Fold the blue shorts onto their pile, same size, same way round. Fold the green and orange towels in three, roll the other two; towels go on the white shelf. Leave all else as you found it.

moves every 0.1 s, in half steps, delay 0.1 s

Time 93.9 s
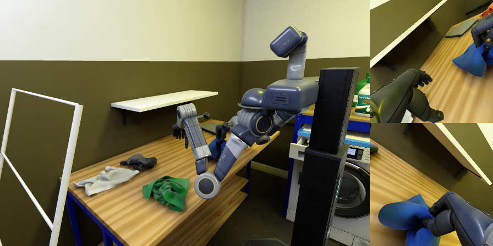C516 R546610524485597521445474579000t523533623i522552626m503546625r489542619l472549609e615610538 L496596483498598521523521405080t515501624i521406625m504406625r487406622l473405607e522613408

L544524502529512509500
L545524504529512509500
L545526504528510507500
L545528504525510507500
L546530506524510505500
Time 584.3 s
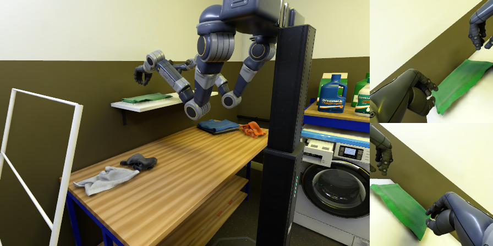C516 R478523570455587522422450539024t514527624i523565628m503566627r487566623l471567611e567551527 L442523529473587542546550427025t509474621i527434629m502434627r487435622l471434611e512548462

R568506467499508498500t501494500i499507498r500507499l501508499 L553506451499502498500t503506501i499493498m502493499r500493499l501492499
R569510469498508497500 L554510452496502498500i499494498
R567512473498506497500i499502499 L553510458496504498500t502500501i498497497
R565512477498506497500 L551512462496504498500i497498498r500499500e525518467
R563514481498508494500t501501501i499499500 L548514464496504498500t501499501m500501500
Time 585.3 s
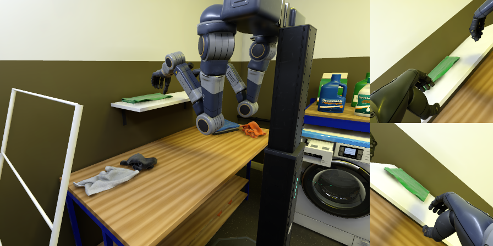C516 R513532559468592523426461555042t515518624i521575625m504575625r488576621l472578610e586560509 L470531509480591536544541420043t514482624i522424626m504425626r487424621l473422610e524559439

R556552496492512489500 L548542484492506496500
R554556495492514489500 L546544488492506496500
R548556497493512490500 L543544491492506496500
R540550500494510492500 L536540495493504498500
R530540503495508494500 L528532497495504496500
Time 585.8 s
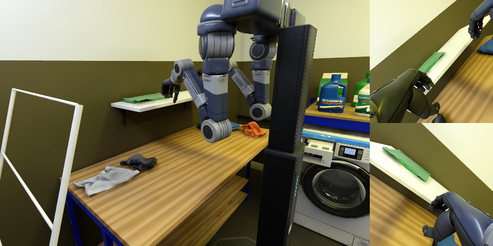C516 R528547558480596518430473566042t515518624i521575625m504575625r488576621l472578610e599560495 L482544505485594530541533415042t514482624i521425625m504425626r487424621l473422610e526561422

R518526501 L517520500
R507510500499502498500 L507508500
hold
R500498497
hold
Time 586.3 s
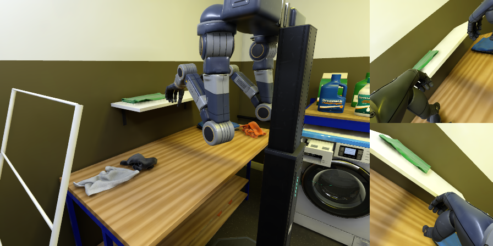C516 R531552558483597517432476569042t515518624i521575625m504575625r488576621l472578610e601560492 L485547505487595528540531414042t514482624i521425625m504425626r487424621l473422610e527561419

hold
hold
R502500499
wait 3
B499498500
B496492500
B492482500
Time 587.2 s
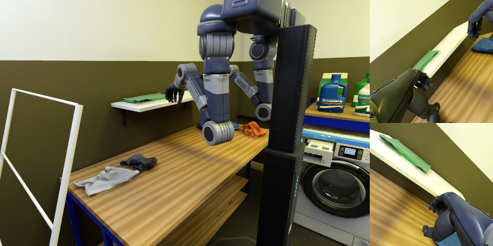C516 R532552558483597517432476569042t515518624i521575625m504575625r488576621l472578610e603560493 L485547505487595528540531414042t514482624i521425625m504425626r487424621l473422610e528561419

B489472501
B485464501
B481457501
B478451500
B477446501
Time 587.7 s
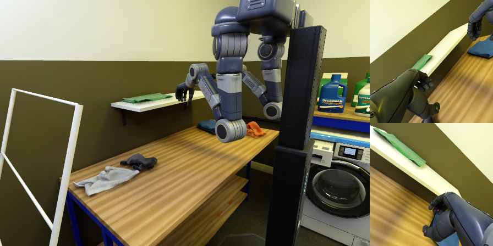C516 R550552567483597517432476569042t515518624i521575625m504575625r488576621l472578610e623560503 L504547514487595528540531414042t514482624i521425625m504425626r487424621l473422610e549561429

B475442501
R500500500 B474440501
B474439501
B474439501
B475441501
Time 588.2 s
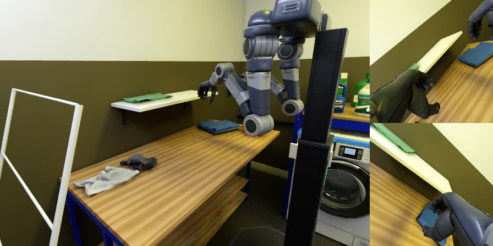C516 R582552582483597517431476568042t515518624i521575625m504575625r488576621l472578610e656560519 L536547529487595528540531414042t514482624i521425625m504425626r487424621l473422610e581561444

B476445500
B478450500
B481456501
B484463501
B488471501
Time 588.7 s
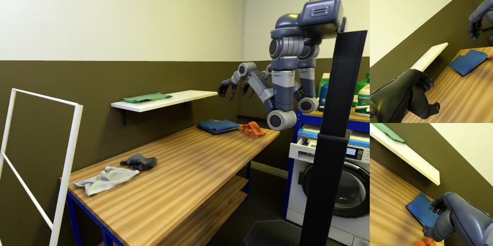C516 R610552596482597517431476568042t515518624i521575625m504575625r488576621l472578610e681560532 L564547543487595528540531414042t514482624i521425625m504425626r487424621l473422610e607561457

B491480500
B495489500
hold
hold
hold
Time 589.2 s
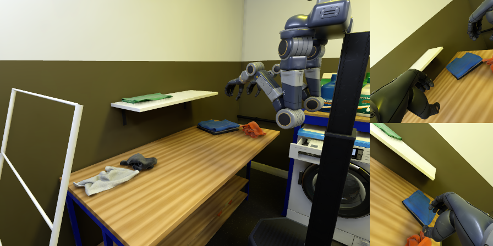C516 R617552599482597517431476568042t515518624i521575625m504575625r488576621l472578610e687560534 L571547546487595528541531414042t514482624i521425625m504425626r487424621l473422610e613561459

hold
hold
hold
hold
hold
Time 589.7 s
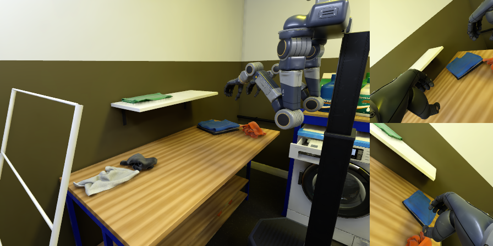C516 R617552599483597517431476568042t515518624i521575625m504575625r488576621l472578610e687560534 L571547546487595528541531414042t514482624i521425625m504425626r487424621l473422610e613561460

hold
hold
R502506499e500508500 L502506499e500508500
R503520498e500522500 L503520498e500522500
R503536498e500536500 L503536498e500536500
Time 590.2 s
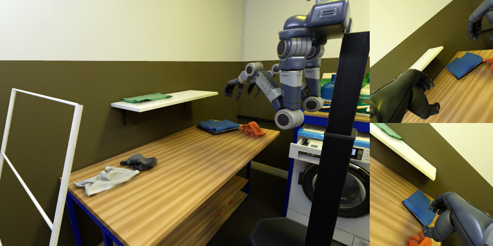C516 R616554599483597517431476568042t515518624i521575625m504575625r488576621l472578610e687562534 L571549546487595528541531414042t514482624i521425625m504425626r487424621l473422610e613563459

R502546499e502542496 L502546499e501542494
R502552499e507540492 L500552497e502542489
R500548497e506540495 L500548497e501540492
R500538497e500540500 L502538499e500540500
R502536499e498540501 L502536499e500540503
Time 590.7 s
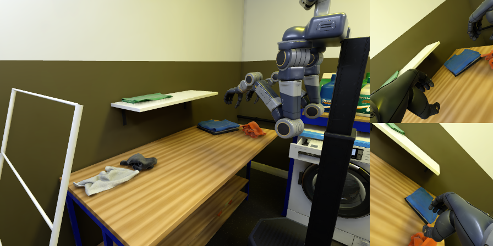C516 R616567599483597517431476568042t515518624i521575625m504575625r488576621l472578610e688573533 L571562546487595528541531414042t514482624i521425625m504425626r487424621l473422610e613574457

R502538499e498540501 L502538499e500540500
R502538499e498540501 L502538499e500540500
R502534499e496540505 L502534499e499540506
R502522499e490540513 L502522499e499538518
hold
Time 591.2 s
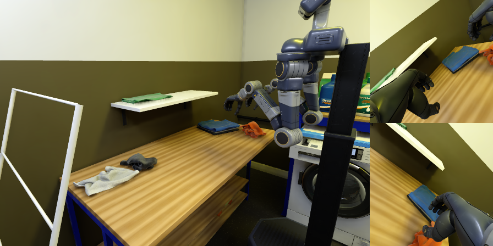C516 R616577599483597517431476568042t515518624i521575625m504575625r488576621l472578610e687584534 L571572546487595528541531414042t514482624i521425625m504425626r487424621l473422610e613585459

hold
hold
hold
hold
B500500498
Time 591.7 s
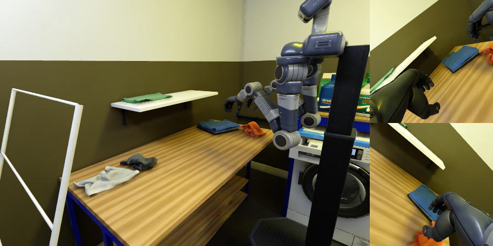C516 R617577599483597517431476568042t515518624i521575625m504575625r488576621l472578610e687585534 L571572546487595528541531414042t514482624i521425625m504425626r487424621l473422610e613586460

B500500490
B500500476
B500500461
B500500449
B500500440
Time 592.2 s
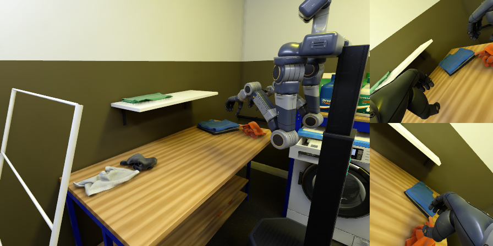C516 R626577603484597519437476574042t515518624i521575625m504575625r488576621l472578610e692585531 L576572553490595529533531411042t514482624i521425625m504425626r487424621l473422610e610586465

B500500433
B500500430
B500500431
B500500435
B500500441
